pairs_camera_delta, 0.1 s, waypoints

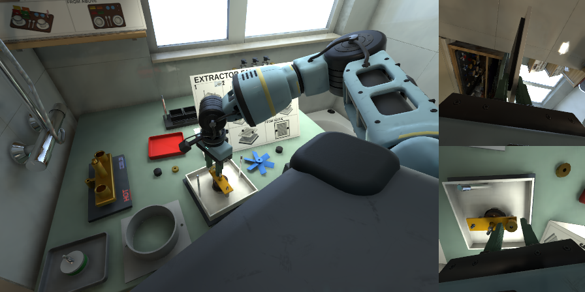R -17 72 641, 0 73 68, -66 -52 55, 36. L -418 514 234, -16 -68 72, -1 -73 -69, 16. Base. Head -39 43. Camera 558, 0 -73 -69

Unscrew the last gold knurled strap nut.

R: position x=+0 y=+0 z=-1 rotation rx=+0.0 ry=-0.2 rz=-0.2 grip=-36 | L: position x=+1 y=-1 z=+0 rotation rx=+0.1 ry=+0.3 rz=+0.3 grip=-16 | base forward=+0 left=+0 turn_left=+0.0
